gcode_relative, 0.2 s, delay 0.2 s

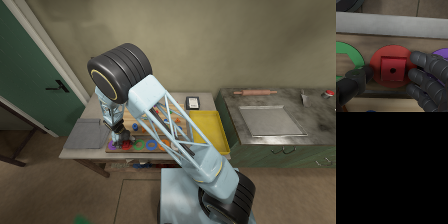R 416 511 59, 0 1 -100, 0 100 1, 55, tips 0 -42 175, 30 36 178, 0 37 178, -30 36 178. Base. Camera 16 204 924, 62 0 -78, 0 -100 0

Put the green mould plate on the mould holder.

G91 G1 X28.4 Y-28.9 Z11.4 A0.1 B-0.1 C2.4 S58.0
M100 (middle) 0.0 -0.9 0.8
